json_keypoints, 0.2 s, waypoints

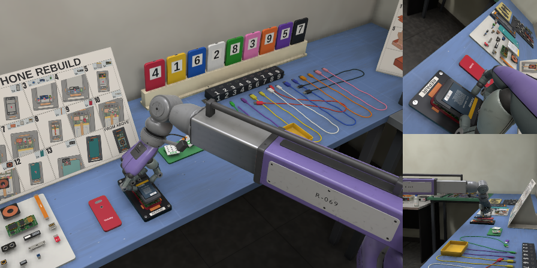R 688 -156 40, -9 -10 -99, 65 75 -13, 17, tips 17 21 107, 18 73 105, 7 33 71, -8 28 65, -17 31 57. Base. Camera 363 553 851, 18 -75 -63, -96 -26 3
{"arm": {"points": [698.7, -144.1, 158.6, 676.2, -170.4, 42.2, 700.3, -142.3, 37.2], "thumb": [16.7, 20.6, 107.0], "index": [17.9, 73.3, 104.8], "middle": [6.8, 32.7, 70.7], "ring": [-7.9, 27.8, 65.1], "little": [-16.6, 31.4, 56.7]}, "base": [0.0, 0.0, 0.000]}

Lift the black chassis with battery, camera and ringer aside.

{"arm": {"points": [670.3, -171.3, 158.7, 652.5, -192.1, 41.4, 667.2, -174.9, 38.3], "thumb": [17.7, 32.7, 101.8], "index": [18.6, 62.4, 100.9], "middle": [6.8, 32.7, 69.7], "ring": [-7.9, 28.8, 63.1], "little": [-16.2, 31.5, 57.5]}}
